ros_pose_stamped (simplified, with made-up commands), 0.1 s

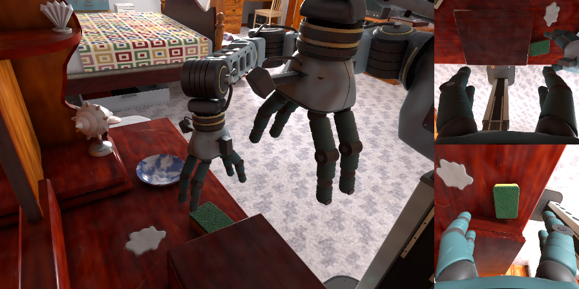R 488 -251 124, -4 17 -98, -97 -22 0, 112, tips 19 -66 131, 19 66 131, -19 66 131, -19 -66 131. L 468 -82 308, 0 0 -100, 0 -100 0, 112, tips 19 66 131, 19 -66 131, -19 -66 131, -19 66 131. Camera 714 124 519, -43 -71 -55, -87 48 6
right_pose: {position: {x: 0.4877, y: -0.2509, z: 0.1245}, orientation: {x: -0.779, y: 0.621, z: 0.069, w: 0.055}}
right_gripper: {position: 0.1117}
right_thumb: {thumb_x: 0.0186, thumb_y: -0.0658, thumb_z: 0.1311}
right_index: {index_x: 0.0186, index_y: 0.0657, index_z: 0.1312}
right_middle: {middle_x: -0.0186, middle_y: 0.0657, middle_z: 0.1312}
right_ring: {ring_x: -0.0186, ring_y: -0.0657, ring_z: 0.1312}
left_pose: {position: {x: 0.4679, y: -0.0817, z: 0.3078}, orientation: {x: -1.000, y: 0.000, z: 0.001, w: 0.001}}
left_gripper: {position: 0.1117}
left_thumb: {thumb_x: 0.0186, thumb_y: 0.0661, thumb_z: 0.1310}
left_index: {index_x: 0.0186, index_y: -0.0661, index_z: 0.1310}
left_middle: {middle_x: -0.0186, middle_y: -0.0661, middle_z: 0.1310}
left_ring: {ring_x: -0.0186, ring_y: 0.0662, ring_z: 0.1310}

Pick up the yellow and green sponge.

right_pose: {position: {x: 0.4878, y: -0.2509, z: 0.0940}, orientation: {x: -0.779, y: 0.620, z: 0.069, w: 0.055}}
right_gripper: {position: 0.0931}
right_thumb: {thumb_x: 0.0186, thumb_y: -0.0539, thumb_z: 0.1311}
right_index: {index_x: 0.0186, index_y: 0.0537, index_z: 0.1312}
right_middle: {middle_x: -0.0186, middle_y: 0.0537, middle_z: 0.1312}
right_ring: {ring_x: -0.0186, ring_y: -0.0537, ring_z: 0.1312}
left_pose: {position: {x: 0.4678, y: -0.0817, z: 0.3078}, orientation: {x: -1.000, y: 0.000, z: 0.001, w: 0.000}}
